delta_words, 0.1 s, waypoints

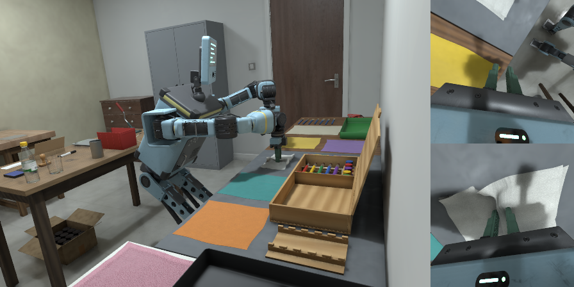R 279 481 1435, 0 100 0, 47 0 88, 16. L 286 363 1657, 1 100 1, -98 1 22, 18. Base. Camera 495, -2 25 97, 100 9 0

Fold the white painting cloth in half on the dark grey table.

R down 4 tipaway 0 close 4 L right 0 B500500500
